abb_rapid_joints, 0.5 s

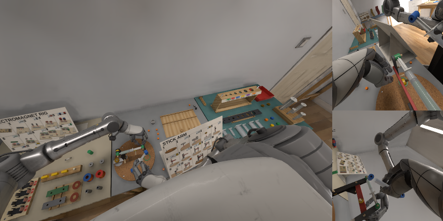R joints 15 29 -102 108 -97 -76 71, 289 36 249, 94 14 -31, 15 64 75, 10, tips 16 37 134, 26 63 135, 7 63 135, -11 47 60. L joints 49 37 -73 108 88 -56 -24, 423 7 161, -31 4 -95, 14 99 0, 11, tips 16 -37 134, 25 -64 136, 7 -64 135, -11 -65 131. Torso joints 915. Base. Head -24 52. Camera 123 -30 827, 56 -25 -79, -41 -91 0
T_ROB_R: MoveAbsJ [15.1,28.7,-101.5,108.2,-97.3,-75.6,70.7], vmax, fine, tool0;
T_ROB_R: g_MoveTo 10.0;
T_ROB_R: Set_thumb [16.3,36.8,134.4];
T_ROB_R: Set_index [26.1,62.7,135.5];
T_ROB_R: Set_middle [6.7,63.3,135.5];
T_ROB_R: Set_ring [-10.9,47.0,60.2];
T_ROB_L: MoveAbsJ [48.6,37.0,-72.9,108.3,87.6,-56.5,-24.1], vmax, fine, tool0;
T_ROB_L: g_MoveTo 10.9;
T_ROB_L: Set_thumb [16.3,-37.2,134.3];
T_ROB_L: Set_index [24.6,-64.4,135.9];
T_ROB_L: Set_middle [6.7,-64.1,135.3];
T_ROB_L: Set_ring [-11.2,-64.8,131.4];
Set_torso [915.2];
Set_base [0.0,0.0,0.0];
Set_head [-24.1,52.0];

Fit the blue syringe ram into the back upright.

T_ROB_R: MoveAbsJ [7.8,8.6,-95.4,72.8,-100.2,-85.6,74.8], vmax, fine, tool0;
T_ROB_R: g_MoveTo 0.0;
T_ROB_R: Set_thumb [17.0,50.5,130.5];
T_ROB_R: Set_index [24.7,55.4,132.9];
T_ROB_R: Set_middle [5.9,57.6,132.3];
T_ROB_L: MoveAbsJ [48.5,37.0,-72.9,108.2,87.7,-56.4,-24.3], vmax, fine, tool0;
T_ROB_L: g_MoveTo 10.5;
T_ROB_L: Set_thumb [16.7,-37.1,134.3];
T_ROB_L: Set_middle [6.9,-64.2,135.0];
T_ROB_L: Set_ring [-11.2,-65.2,131.4];
